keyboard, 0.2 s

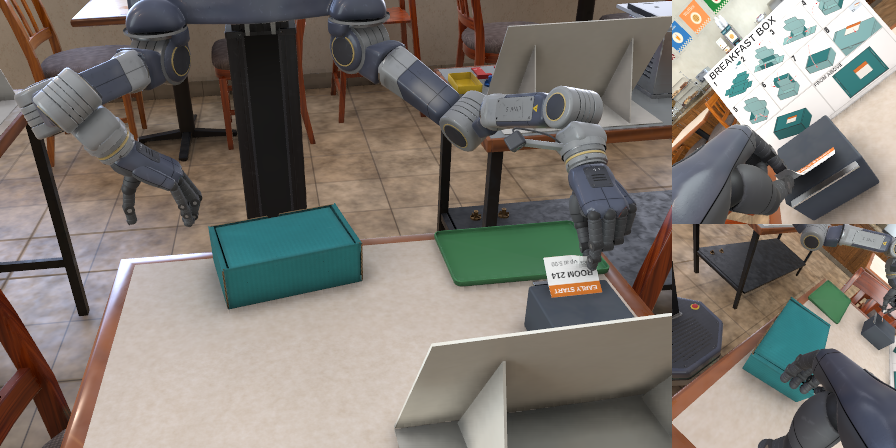R -302 521 957, -13 99 6, 94 11 31, 68, tips 15 5 125, 21 88 125, 4 89 125, -12 89 122, -28 91 109. L 354 562 849, 2 97 -24, -10 24 97, 0, tips 16 -48 121, 16 -56 125, 7 -45 63, -10 -43 57, -22 -42 51. Base. Camera 1428, -2 50 87, 100 4 0

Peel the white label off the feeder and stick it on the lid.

R> x1 L> d1 r7 s3
